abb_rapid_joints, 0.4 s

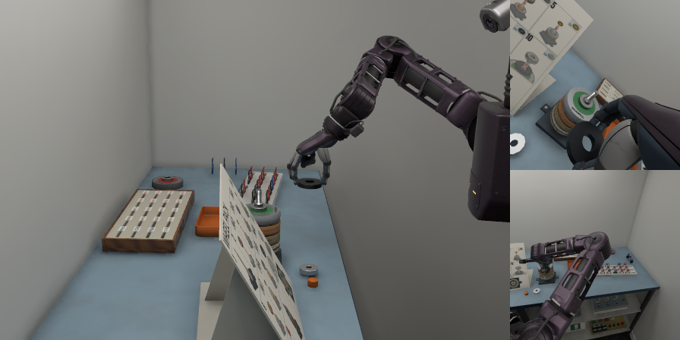R joints 124 35 -118 125 69 -63 89, 466 -58 1095, 1 0 -100, 99 14 1, 48, tips 13 8 104, 20 69 105, 5 69 105, -8 35 47, -18 35 43. Torso joints 706. Base. Camera 369 1329 1492, 15 -95 -26, -99 -16 2
MoveAbsJ [124.0,35.3,-118.2,125.3,68.8,-62.9,88.5], vmax, fine, tool0;
g_MoveTo 48.2;
Set_thumb [12.6,8.1,104.5];
Set_index [19.7,69.3,105.2];
Set_middle [4.9,68.6,105.4];
Set_ring [-8.1,34.6,47.4];
Set_little [-18.3,34.7,43.3];
Set_torso [705.8];
Set_base [0.0,0.0,0.0];

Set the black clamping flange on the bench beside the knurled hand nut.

MoveAbsJ [110.2,34.9,-123.8,128.5,47.8,-62.5,99.1], vmax, fine, tool0;
g_MoveTo 33.7;
Set_thumb [13.5,27.0,101.8];
Set_index [18.8,59.9,104.4];
Set_middle [5.0,58.4,103.4];
Set_ring [-8.2,34.7,47.2];
Set_little [-18.0,34.7,43.2];
